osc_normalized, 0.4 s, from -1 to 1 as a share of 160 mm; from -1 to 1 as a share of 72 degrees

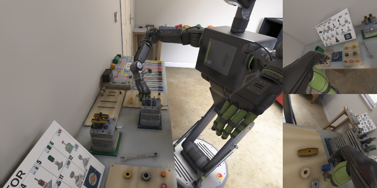R 399 -212 26, 17 6 -98, -18 98 3, 18, tips 15 24 124, 16 70 125, 6 44 74, -10 40 66, -21 39 60. L 405 344 339, 0 0 -100, -100 0 0, 96, tips 15 12 123, 21 -106 124, 4 -106 125, -13 -107 122, -28 -104 102. Base. Camera 780 530 652, -36 -74 -56, -90 43 2

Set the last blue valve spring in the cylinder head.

[0.000, 0.000, 0.000, 0.000, 0.000, 0.000, 0.81, 0.002, 0.040, 0.003, 0.001, -0.039, 0.001, 0.000, 0.000, 0.000, 0.000, 0.000, 0.000, 0.000, 0.000, 0.000, 0.000, 0.000, 0.000, 0.000, 0.000, 0.000, -1.00, 0.000, 0.000, 0.000, 0.000, 0.000, 0.000, 0.000, 0.000, 0.000, 0.000, 0.000, 0.000, 0.000, 0.000, 0.000, 0.000, 0.000, 0.000]
